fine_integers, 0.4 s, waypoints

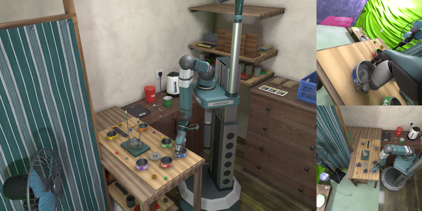R 333 328 39, 0 0 -100, 67 75 0, 49, tips 16 2 125, 15 90 126, 6 44 70. Base. Camera 659 1692 1116, -13 -88 -46, -98 17 -5
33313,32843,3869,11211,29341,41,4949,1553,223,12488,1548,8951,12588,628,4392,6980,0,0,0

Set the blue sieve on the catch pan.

34535,31910,7042,11723,29133,36,3455,1624,3285,12278,1725,6088,12346,629,4394,6499,21,0,-2
